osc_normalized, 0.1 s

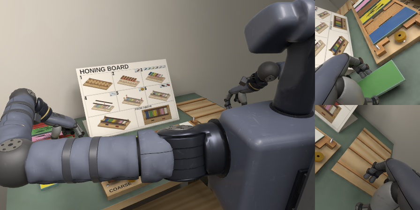R 483 -148 78, 0 0 -100, 95 32 0, 50, tips 14 14 124, 23 79 125, 6 79 125, -10 40 66, -21 39 60. L 426 528 24, 0 0 -100, -34 94 0, 45, tips 15 -17 124, 23 -76 125, 6 -76 125, -10 -40 61, -21 -39 55. Base. Camera -305 355 496, 89 -19 -41, -20 -98 1

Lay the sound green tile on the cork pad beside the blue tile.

[0.000, 0.000, 0.000, 0.000, 0.000, 0.000, -0.04, 0.000, 0.000, 0.000, 0.000, 0.000, 0.000, 0.000, 0.000, 0.000, 0.000, 0.000, 0.000, 0.000, 0.000, 0.000, -0.027, -0.114, 0.075, -0.001, 0.000, -0.007, 0.37, 0.005, -0.007, -0.002, 0.000, 0.000, 0.000, 0.000, 0.000, 0.000, 0.000, 0.000, 0.000, -0.004, -0.001, -0.008, 0.000, 0.000, 0.000]
